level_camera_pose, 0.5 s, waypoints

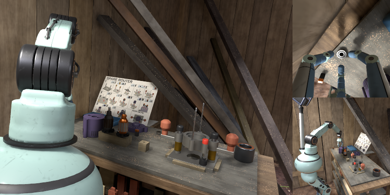R -417 361 1184, -1 100 0, 97 1 -24, 43, tips 0 -30 147, 26 15 146, -25 14 146. Base. Camera 422, 2 18 98, 100 -9 0
R396590546499600500597501476043t500500500i500500500m500500500 B500500500

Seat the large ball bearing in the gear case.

R396597546500600500597500475044t500499500
